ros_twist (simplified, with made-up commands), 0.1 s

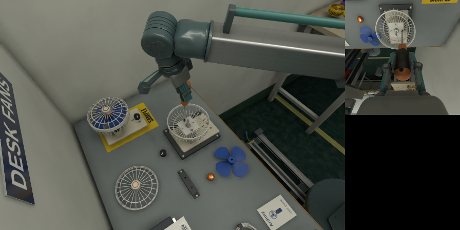R 683 665 1051, 1 -27 -96, 100 1 0, 32. Base. Camera 340 892 1518, 51 -27 -82, -52 -85 -4

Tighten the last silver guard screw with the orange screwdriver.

twist: {linear: {x: 0.007, y: 0.003, z: 0.005}, angular: {x: 0.00, y: 0.00, z: -1.04}}
gripper: {position: 0.000}
cmd_vel: {linear: {x: 0.000, y: 0.000}, angular: {z: 0.00}}
